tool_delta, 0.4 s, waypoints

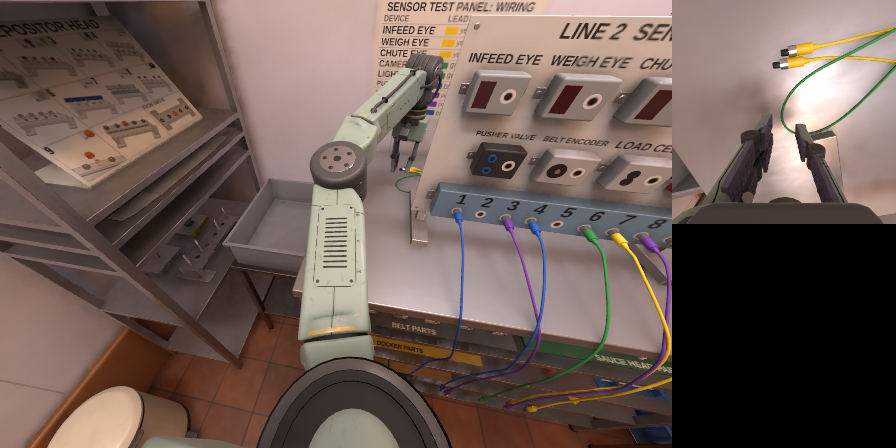R 204 365 624, 0 100 0, 89 0 -45, 29. Base. Head 10 45. Camera 1314, 0 71 71, 100 0 0

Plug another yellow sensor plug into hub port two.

R507500552500499509500 B500500500 E500500
